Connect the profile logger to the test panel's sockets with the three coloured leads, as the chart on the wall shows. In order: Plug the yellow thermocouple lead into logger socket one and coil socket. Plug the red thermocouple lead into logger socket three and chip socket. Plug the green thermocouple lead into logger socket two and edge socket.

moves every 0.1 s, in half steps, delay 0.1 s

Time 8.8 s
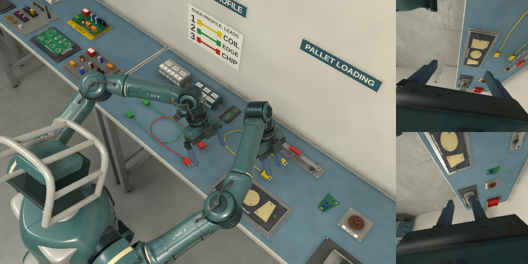C553 R575766417531588466574500567038e532735368 L525771435531589467573500568110e435727467

B542478507
B550474508
B555472509
B557471509
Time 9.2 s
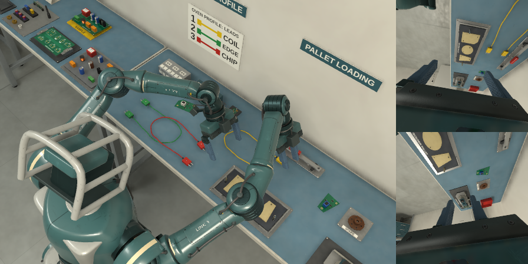C553 R592766425532589466573500568038e549735375 L541771442531589467572500569110e450727473

B555471509
B550474508
B543478507
B533483506
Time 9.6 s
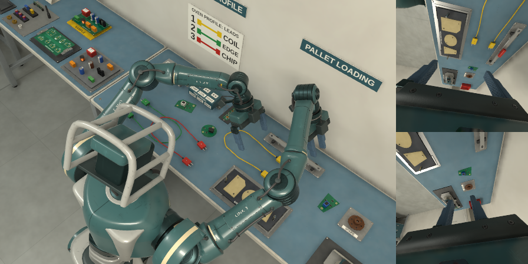C553 R616767437533589467571500570038e574735386 L565772453532589468570500571110e473727481

R497498501 B521489504
B508495501
hold
hold
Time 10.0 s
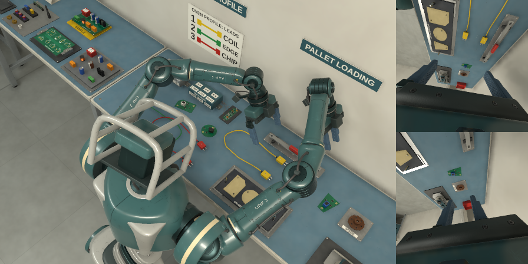C553 R626767443533589467571500571038e584735392 L575772458532589468569501572110e482727485

hold
hold
hold
hold
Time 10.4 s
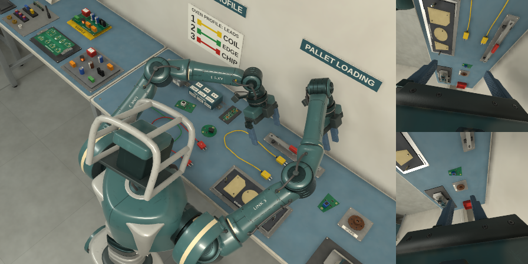C553 R625766442533589467571500571038e584735391 L574771458532589468569500572110e482727484

hold
R500510500e500510500 L500510500e500510500
R500526500e500526500 L500526500e500526500
R500542500e500540500 L500542500e500540500
R500552500e503548499 L500552500e499546502
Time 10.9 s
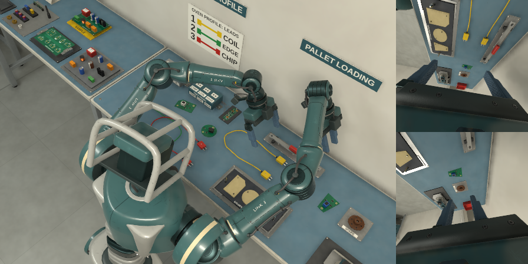C553 R625770442533589467571500571038e584737391 L574775458532589469569500572110e482729484

R500554500e503550497 L500554500e499548502
R500550500e503546499 L500550500e499546502
R500544500e500542500 L500544500e500544500
R500542500e499542502 L500540500e500544500
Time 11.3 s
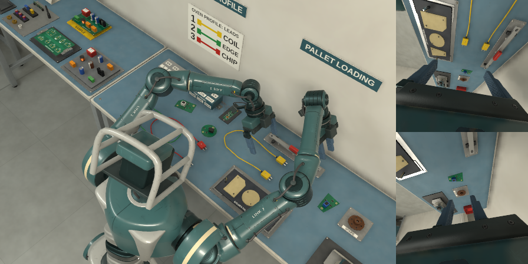C553 R625781442533589467571500571038e584747391 L574786458532589468569500572110e482739485

R500534500e497540503 L500532500e501540498
R500518500e494526504 L500520500e501528496
hold
hold
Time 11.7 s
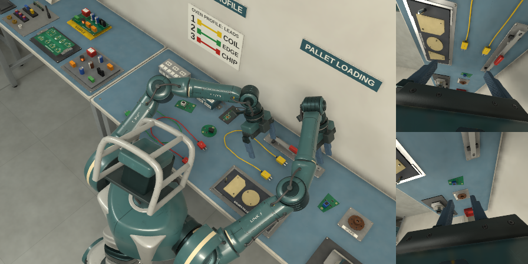C553 R625787442533589467571500571038e584755391 L574792458532589468569500572110e482747484

hold
L500502500
L500502500500500500460
R503514499500498500500 L506514496500500500460
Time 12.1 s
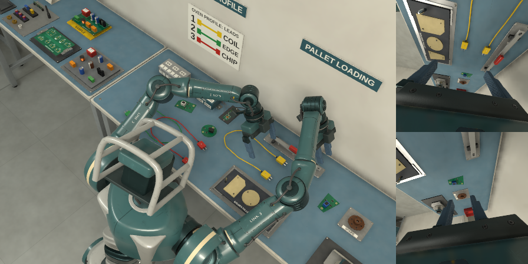C553 R625787442533589467571500571038e584755391 L574792458532589468569500572110e482747484

R506534496e512504485 L515534488500500500460
R511548493499496502500e512502483 L525562477499500502460
R511550493e511502483 L532584471499502502460
R508534496e505502487 L529590474500502500460
